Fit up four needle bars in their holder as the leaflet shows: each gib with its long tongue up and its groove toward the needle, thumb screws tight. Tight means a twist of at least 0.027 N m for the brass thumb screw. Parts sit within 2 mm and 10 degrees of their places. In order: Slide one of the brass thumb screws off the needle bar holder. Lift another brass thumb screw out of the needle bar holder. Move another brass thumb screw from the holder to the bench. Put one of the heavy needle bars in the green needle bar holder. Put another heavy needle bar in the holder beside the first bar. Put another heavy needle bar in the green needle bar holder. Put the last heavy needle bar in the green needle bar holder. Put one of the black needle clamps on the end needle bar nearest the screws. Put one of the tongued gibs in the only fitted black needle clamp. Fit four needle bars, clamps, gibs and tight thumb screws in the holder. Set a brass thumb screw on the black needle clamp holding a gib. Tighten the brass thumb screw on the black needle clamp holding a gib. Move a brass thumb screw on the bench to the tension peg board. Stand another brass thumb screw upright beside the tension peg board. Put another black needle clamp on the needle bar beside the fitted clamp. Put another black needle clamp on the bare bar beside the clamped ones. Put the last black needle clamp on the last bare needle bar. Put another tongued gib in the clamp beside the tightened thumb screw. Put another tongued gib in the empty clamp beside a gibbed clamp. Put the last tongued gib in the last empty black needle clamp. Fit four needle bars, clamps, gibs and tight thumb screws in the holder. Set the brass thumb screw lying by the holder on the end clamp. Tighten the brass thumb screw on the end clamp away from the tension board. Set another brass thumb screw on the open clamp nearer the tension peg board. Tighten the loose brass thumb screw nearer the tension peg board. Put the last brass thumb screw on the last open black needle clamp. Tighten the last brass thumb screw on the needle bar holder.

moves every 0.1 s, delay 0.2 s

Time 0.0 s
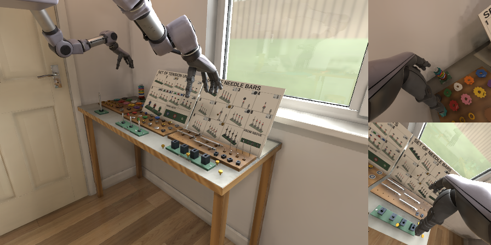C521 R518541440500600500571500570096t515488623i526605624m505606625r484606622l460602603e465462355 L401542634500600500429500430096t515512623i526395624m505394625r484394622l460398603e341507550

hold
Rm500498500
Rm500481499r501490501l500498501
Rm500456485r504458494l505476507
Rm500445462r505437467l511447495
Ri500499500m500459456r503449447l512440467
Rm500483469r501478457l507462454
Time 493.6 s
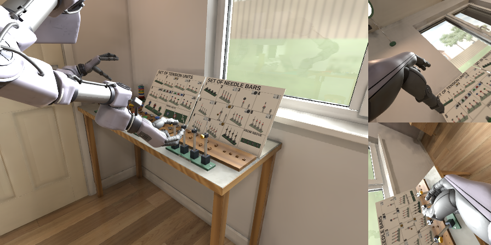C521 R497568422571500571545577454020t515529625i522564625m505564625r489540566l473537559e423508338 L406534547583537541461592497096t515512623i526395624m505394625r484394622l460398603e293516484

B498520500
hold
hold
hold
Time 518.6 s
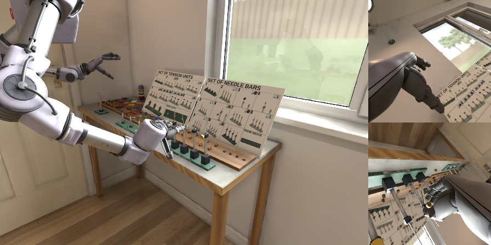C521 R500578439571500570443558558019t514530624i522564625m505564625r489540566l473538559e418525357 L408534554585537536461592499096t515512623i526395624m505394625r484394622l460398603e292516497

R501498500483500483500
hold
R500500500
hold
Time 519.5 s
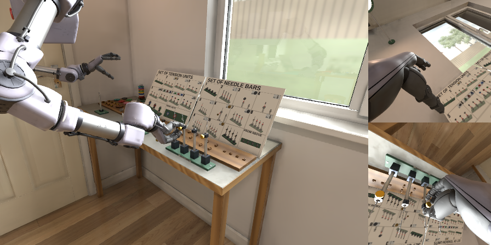C521 R500577439571500570476594525017t515531624i522564625m505563625r489540566l473538559e417520353 L408534554585537536461592499096t515512623i526395624m505394625r484394622l460398603e292516497

Rt500502500i500497500
Rt500499500i500499500m500500501
Rt500504499m500499499r500500499
Rt500506498m500498499r500500497l500500497
Rt500505499
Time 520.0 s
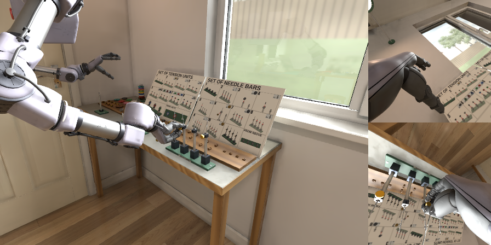C521 R500577439571500570476594525011t515534625i522560625m505560625r489540566l473538559e417520353 L408534554585537536461592499096t515512623i526395624m505394625r484394622l460398603e292516497

Ri500499500r500500497
R500500500504500504500m500497499r500500497l500500498
R499501500511500512500t501505499
R499501500521500522500i500499500m500496499r500501498l500501498
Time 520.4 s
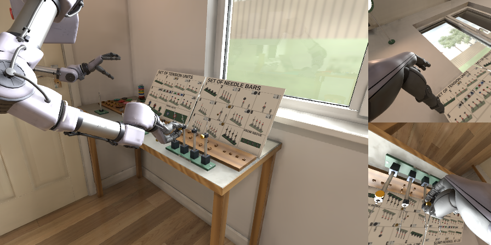C521 R500577439571500570476594525009t515535624i522560625m505560625r489540563l473538557e417520352 L408534554585537536461592499096t515512623i526395624m505394625r484394622l460398603e292516497

R500501501531500531500t501507498r500501498l500501498
R500501501537500537500i500498500r500501498
R500500501539500539500t500508497i500497499m500495498r500501498l500501498
R500500501538500539500r500501498
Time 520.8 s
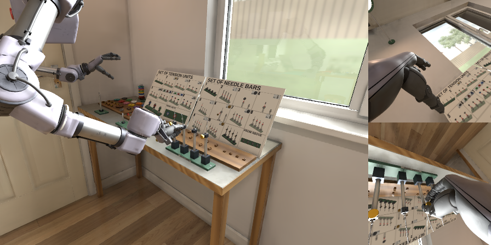C521 R500577439571500570451573549009t515536624i522559625m505559625r488541560l473538554e417523355 L408534554585537536461592499096t515512623i526395624m505394625r484394622l460398603e292516497

R499500501538500540500r500501498l500501498
R499500501540500541500
R499500502540501540500t501509498m500494498
R499500502539501539500i500497499r500500499
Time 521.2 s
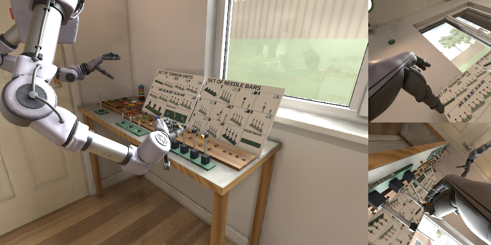C521 R500577439571500571429502571008t515536624i521559625m505559625r488542557l472539552e419533367 L408534554585537537461592499096t515512623i526395624m505394625r484394622l460398603e292516497

R499500501538500539500t501510497
R500500501538500539500t500509497m500495498
R500499501538500540500t500507498i500498500m500496498
R499499501538500540500t500506498
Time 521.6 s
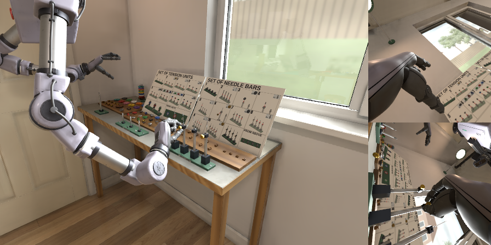C521 R499577440571500570451428549007t515536624i521559625m505559626r488543556l472540551e419544384 L408534554585537537461592499096t515512623i526395624m505394625r484394622l460398603e292516497

R499499501539500540500t500505499i500499500r500500501l500500501
R499500501538501539500m500497499r500499502
R500499500538501540500t500504499r500499503l500499502
R500499499538501541500i500500499m500498499l500499502
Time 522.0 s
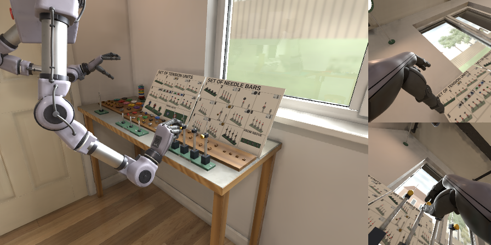C521 R499577440570500571502400497008t515536624i521559625m505559625r488543556l472540552e411548395 L408534554585537537461592499096t515512623i526395624m505394625r484394622l460398603e292516497

R500499499538500540500t500503499i500501500r500499503l500499502
R500499500537500539500m500498499l500499502
R500499499534501537500t500504499i500499500m500497499r500499502
R500499499532500534500t500505499m500496499
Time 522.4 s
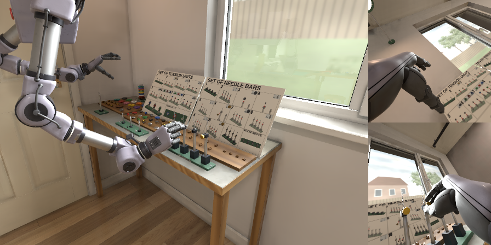C521 R500577440571499571552433447009t515536625i522559625m505560626r488541559l473539554e395546399 L408534554585537537461592499096t515512623i526395624m505394625r484394622l460398603e292516497

R499499500526499527500r500501499
R500499500521499523500l500501499
R500500500519499521500
R500500500519499521500t500503499m500497499
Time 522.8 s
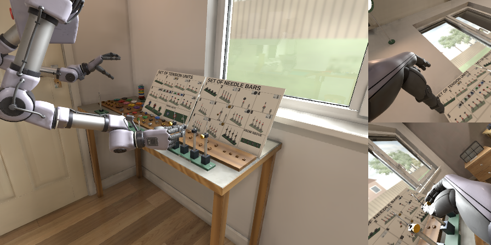C521 R500576439571499570570493429009t515536625i522559625m505559626r489541561l473538555e385541395 L408534554585537536461592499096t515512623i526395624m505394625r484394622l460398603e292516497

R500500500520499522500i500499500m500498499r500499501l500500501
R501500500522499523500t500502499i500501500r500499502l500499502
R501500499523499524500r500499503
R501501499522499524500l500499502
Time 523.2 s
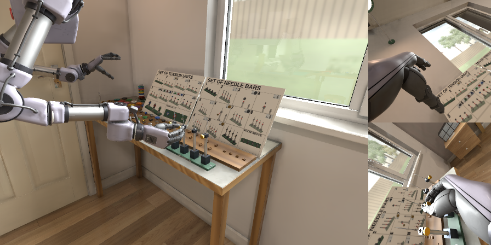C521 R500576440571499570566534433009t515535625i522559625m505559626r488541560l473539554e390536378 L408534554585537536461592499096t515512623i526395624m505394625r484394622l460398603e292516497

R501501498519499521500t500504499i500499500m500496499
R501501499512499514500t501507498i500497499m500495498r500500499l500500499
R501501499505500506500r500500497
Rl500500498
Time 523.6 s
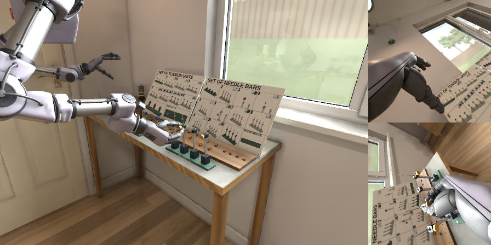C521 R500576440571499570549572451009t515535624i522560625m505560626r489540563l473538557e405529363 L408534554585537536461592499096t515512623i526395624m505394625r484394622l460398603e292516497

R500501499r500501497l500501498
hold
Rt500505499i500499500m500497499l500500499
Rt500501500m500499500r500499501l500499501
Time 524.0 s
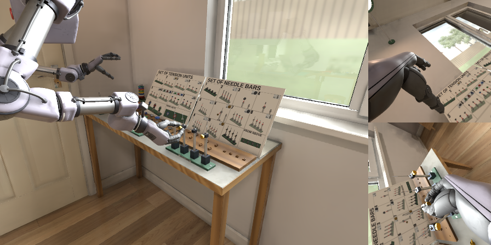C521 R500576440571500570545577454008t515536624i522559625m505559626r489541560l473538555e408527360 L408534554585537536461592499096t515512623i526395624m505394625r484394622l460398603e292516497

Rt500499500i500501500m500501500
hold
Rt500499500i500501500m500501500
Rt500499500i500502500m500501500
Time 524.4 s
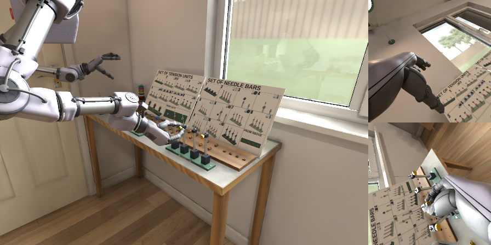C521 R500576439571500570545576454010t515535625i522559625m505560626r489540560l473538555e408527360 L408534554585537536461592499096t515512623i526395624m505394625r484394622l460398603e292516497

Rt500497500i500504500m500504500
Rt500497500i500503500
Rt500496500r500500502l500500501
Rr500500504l500500503
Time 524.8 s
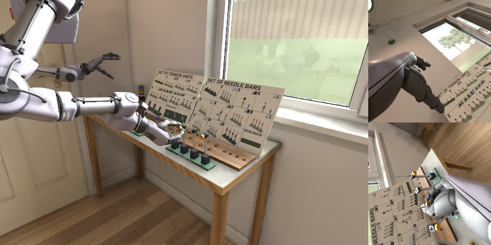C521 R500576439571500570545576454013t515533625i522562625m505562626r489540560l473538555e408527360 L408534554585537536461592499096t515512623i526395624m505394625r484394622l460398603e292516497

R500500500498500499500r500500504l500500503
R500500500491500492500r500500504l500500503
R500500500484500484500
R499500501480500478500
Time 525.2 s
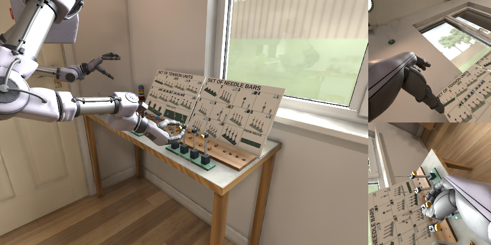C521 R500576439571500570546576453019t515530625i522563625m505564626r489540563l473538558e408527360 L408534554585537536461592499096t515512623i526395624m505394625r484394622l460398603e292516497

R499500501478500476500
R499500500477500475500i500501501
R499500500477501477500
R499500501479501479500m500500499
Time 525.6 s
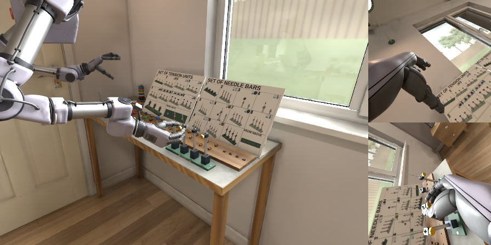C521 R500576439571500571563546437019t515530625i522563625m505564626r489540566l473538559e395534372 L408534554585537537461592499096t515512623i526395624m505394625r484394622l460398603e292516497

R499499501481501480500
R499500501481501479500
R500500501477501475500
R500499502472500470500
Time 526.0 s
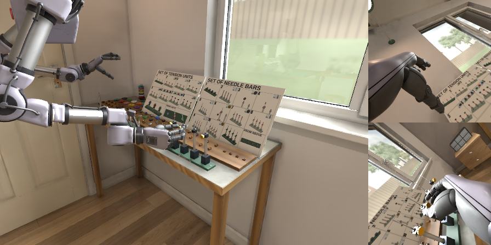C521 R500577439571501571571504429020t515530625i522565626m505564625r489540566l473538559e385539390 L408534554585537537461592499096t515512623i526395624m505394625r484394622l460398603e292516497

R499499503468500466500
R499500502464500462500
R499501502463500460500
R500501501461499459500
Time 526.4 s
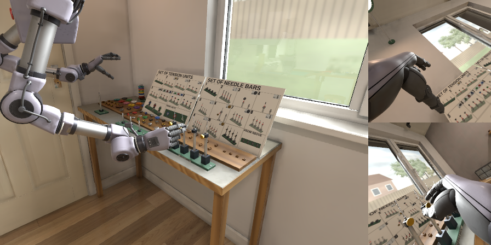C521 R499576439571501570561449439020t515530625i522565626m505564625r489540566l473538559e390544399 L408534554585537537461592499096t515512623i526395624m505394625r484394622l460398603e292516497

R500501500461499459500
R501501499462499460500
R501501499462499460500
R501500499461499460500
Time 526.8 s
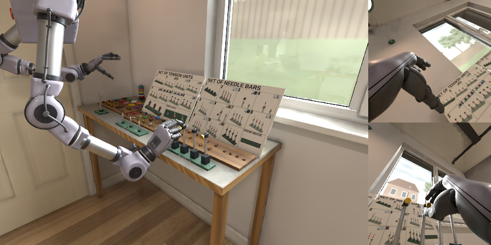C521 R499577440571501570517403483020t515530625i522565626m505564625r489540566l473538559e406548397 L408534554585537536461592499096t515512623i526395624m505394625r484394622l460398603e292516497

R501500499460499459500
R501501499461499459500
R501501499461499459500
R501500498460499459500
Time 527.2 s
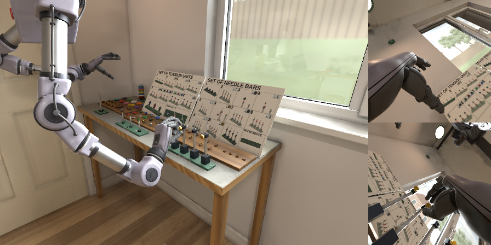C521 R499577440572500570463415538020t515530625i522565626m505564625r489540566l473538559e417545387 L408534554585537536461592499096t515512623i526395624m505394625r484394622l460398603e292516497

R501500498461499460500
R501500498461499460500
R500500499460500459500
R500499499461500460500
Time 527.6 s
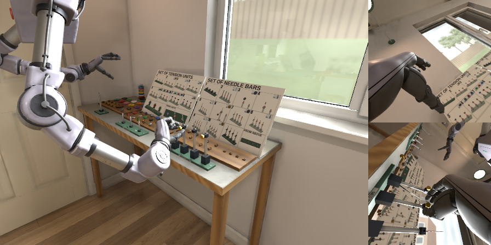C521 R499578440571500570431479570020t515530625i522565626m505564625r489540566l473538559e419537372 L408534554585537536461592499096t515512623i526395624m505394625r484394622l460398603e292516497

R500498499461500459500
R501498499461499460500
R500499499464500464500
R500498499472500472500
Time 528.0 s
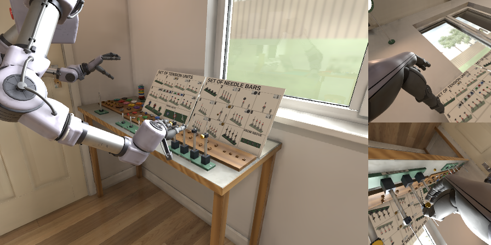C521 R500578439571500570442556559020t515530625i522565626m505564625r489540566l473538559e417525357 L408534554585537536461592499096t515512623i526395624m505394625r484394622l460398603e292516497

R500498500482500482500
R501499500491500491500
R500500500
hold
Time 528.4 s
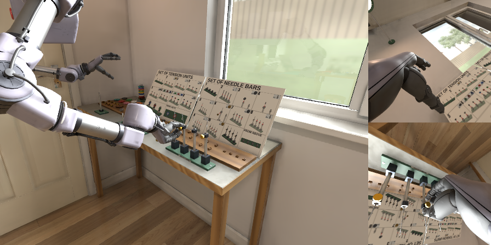C521 R500577439571500570474593526020t515530625i522565626m505564625r489540566l473538559e417520353 L408534554585537536461592499096t515512623i526395624m505394625r484394622l460398603e292516497

hold
Rt500504500i500495500m500498501
Rt500505500i499494500m500496501
Rt500505500m500495500
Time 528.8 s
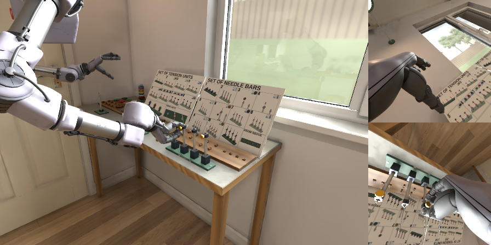C521 R500577439571500570476594524020t515530625i522564626m505564625r489540566l473538559e417519352 L408534554585537536461592499096t515512623i526395624m505394625r484394622l460398603e292516497

Rt500502499i500497499m500498499
Rt500507498i500495498m500497498r500500499l500500499
Rt500505499m500498499r500500497l500500497
Ri500497499
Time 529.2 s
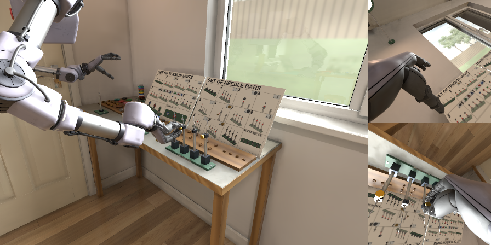C521 R500577439571500570476594524010t515534624i521559626m505560625r489540566l473538559e418519352 L408534554585537536461592499096t515512623i526395624m505394625r484394622l460398603e292516497

Rt501505498i500496499r500500497
R500500500504500504500t501506498m500498499r500500497l500500498
R500501500511500511500l500500498
R499501500520500521500t501507498i500495499m500497499r500500497l500500498
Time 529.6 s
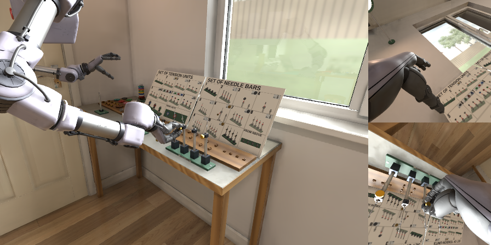C521 R500577439571500570476594525008t515535624i521558625m505559625r489540562l473538556e418519352 L408534554585537536461592499096t515512623i526395624m505394625r484394622l460398603e292516497

R499501500530500530500t501508498l500501498
R500501500537500537500t501509497i500494498m500496498r500501497l500501498
R500500501539500540500l500501498
R499500501539500540500t502508498i500495498m500497499r500501498
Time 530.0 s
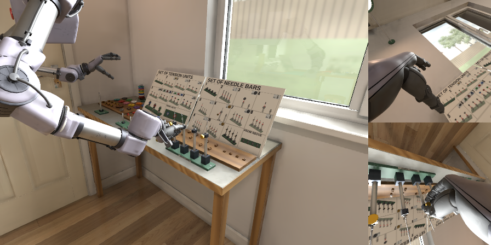C521 R500577439571500570448567553008t515535624i521558626m505559625r489540559l473538554e417522355 L408534554585537536461592499096t515512623i526395624m505394625r484394622l460398603e292516497

R499500501539500540500r500501499l500501499
R499500501538500539500r500501499l500501499
R499500502539500540500r500501499
R499500502538500539500t501507498
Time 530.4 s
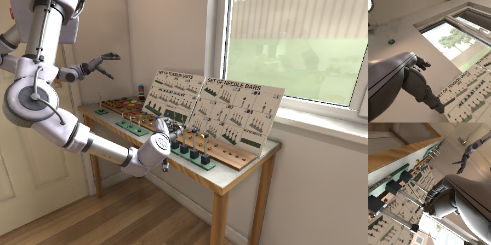C521 R499577439571500571430492571008t515535624i521558625m505559625r488542557l472539552e419533366 L408534554585537537461592499096t515512623i526395624m505394625r484394622l460398603e292516497

R499500501539501539500i500496499
R499500501538501539500t501506498m500498499r500500501
R499500501538500539500l500500501
R500499501538500539500t501505499r500500502
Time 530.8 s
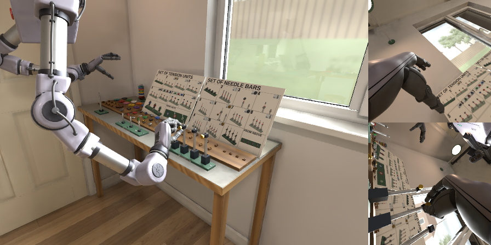C521 R499577440571500570455423545008t515535624i521558626m505559625r488543556l472540551e419544383 L408534554585537537461592499096t515512623i526395624m505394625r484394622l460398603e292516497

R499499501538500540500
R499499500539500541500
R499499500538501540500i500497499r500499501l500500501
R500499500538501540500l500499501
